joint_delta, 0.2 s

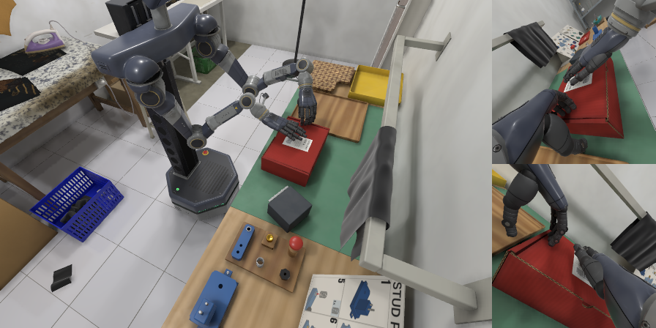R joints -39 28 2 92 -36 -71 35, 561 18 66, 37 -3 -93, 93 -5 37, 30, tips 55 104 74, 27 143 97, 4 154 102, -17 143 100, -40 123 85. L joints 14 49 -7 69 52 -93 -57, 601 142 90, 10 -19 -98, -44 87 -22, 61, tips 14 -9 124, 21 -84 125, 4 -85 125, -13 -85 122, -28 -87 109. Torso joints 466. Base. Camera 740 -731 817, -28 56 -78, 90 43 -2

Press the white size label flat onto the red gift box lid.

R509508505452511527511499t501501499i500500500r500503497l500500500 L499500498496496499501500t500500500i500500500m500500500r500500500l500500500 B500500500
